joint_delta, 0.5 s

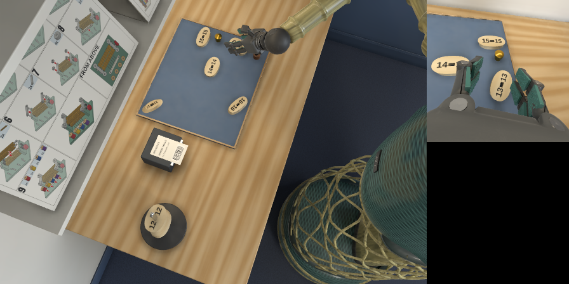R joints 57 72 97 121 19 67 91, 701 -436 87, 66 -28 -70, -39 -92 0, 68. Torso joints 712. Base. Camera 527 401 1369, 10 -31 -95, -95 -30 0

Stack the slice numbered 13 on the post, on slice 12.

R484505514483505514525500 B500500500
